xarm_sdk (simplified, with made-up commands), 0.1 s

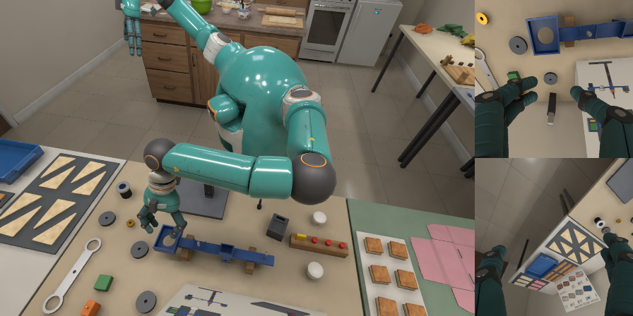R 329 -334 454, 27 -2 -96, 9 100 0, 126, tips 0 -75 146, 12 74 147, -12 74 147. L 500 265 217, 23 13 -96, -60 80 -4, 44, tips 0 31 145, 12 -30 147, -12 -30 147. Base. Camera 519 600 805, -41 -55 -73, -83 56 4
right.set_servo_cartesian([329.3, -333.8, 453.9, 179.9, 15.6, 175.0])
right.set_gripper_position(850)
right.move_thumb(0.0, -74.9, 145.6)
right.move_index(11.5, 73.6, 146.7)
right.move_middle(-11.5, 73.6, 146.7)
left.set_servo_cartesian([499.7, 265.3, 217.4, -177.6, 15.2, -142.7])
left.set_gripper_position(295)
left.move_thumb(0.0, 31.1, 145.3)
left.move_index(11.5, -29.7, 146.6)
left.move_middle(-11.5, -30.0, 146.8)
base.move(0.0, 0.0, 0.0)

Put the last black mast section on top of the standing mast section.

right.set_servo_cartesian([329.6, -333.6, 454.4, 180.0, 15.6, 175.0])
left.set_servo_cartesian([553.1, 300.4, 215.0, -177.7, 19.9, -144.2])
left.set_gripper_position(297)
left.move_thumb(0.0, 31.2, 145.3)
left.move_index(11.5, -29.8, 146.5)
left.move_middle(-11.5, -30.1, 146.8)
base.move(0.1, 0.0, 0.0)
